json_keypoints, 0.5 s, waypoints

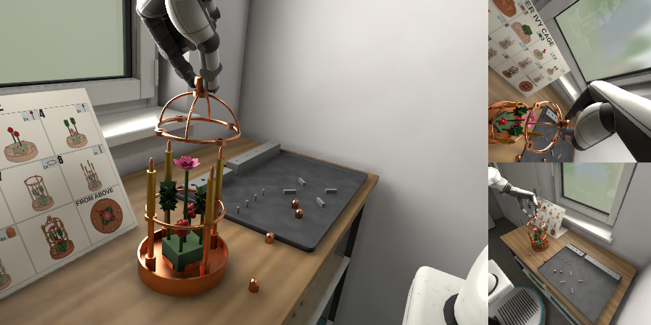R 548 59 335, -8 -50 -86, 98 -18 2, 6, tips 22 46 176, 23 83 178, 9 64 90, -14 61 80, -32 60 72. Base. Camera 228 486 412, 44 -82 -36, -86 -50 11
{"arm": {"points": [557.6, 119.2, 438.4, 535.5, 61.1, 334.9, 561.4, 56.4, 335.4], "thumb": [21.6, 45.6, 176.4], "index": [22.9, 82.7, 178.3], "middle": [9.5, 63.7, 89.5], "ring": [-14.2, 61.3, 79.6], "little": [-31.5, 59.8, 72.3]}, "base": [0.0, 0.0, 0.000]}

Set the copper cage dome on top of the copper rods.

{"arm": {"points": [556.2, 139.7, 419.8, 539.6, 82.0, 315.4, 559.4, 79.3, 315.6], "thumb": [24.3, 63.7, 171.3], "index": [25.4, 65.9, 172.3], "middle": [9.4, 63.7, 89.3], "ring": [-14.3, 61.5, 79.4], "little": [-31.0, 59.8, 72.4]}, "base": [0.0, -0.2, 0.000]}
